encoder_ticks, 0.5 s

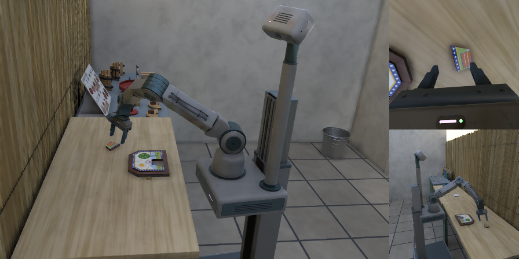R joints 9 55 -54 93 62 48 54, 511 -421 69, 20 -18 -96, 63 -73 26, 69. Torso joints 528. Base. Camera 607 1358 895, -25 -88 -40, -97 25 6
2149,2670,1435,3101,2755,2591,2657,69,528,0,0,2048

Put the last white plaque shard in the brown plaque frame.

2263,2802,1444,2773,2624,2862,2769,69,528,0,0,2048
